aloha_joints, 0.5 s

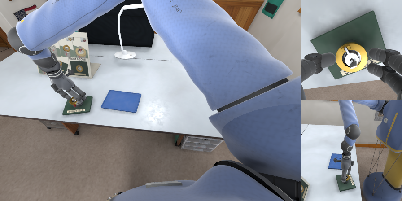R joints 111 -10 -116 86 -62 23 -50, 693 288 60, 0 0 -100, -55 -84 1, 57, tips 0 -40 166, 15 39 167, -15 40 168. Torso joints 585. Base. Camera 132 -20 611, 62 -16 -77, -25 -97 0
[1.938, -0.181, -2.023, 1.495, -1.081, 0.396, -0.870, 0.37, 0.000, -0.040, 0.166, 0.015, 0.039, 0.167, -0.015, 0.040, 0.168, 0.585, 0.000, 0.000, 0.000]

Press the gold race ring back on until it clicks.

[1.946, -0.179, -2.017, 1.497, -1.087, 0.403, -0.870, 0.41, 0.000, -0.045, 0.174, 0.015, 0.041, 0.174, -0.015, 0.042, 0.175, 0.585, 0.000, 0.000, 0.000]
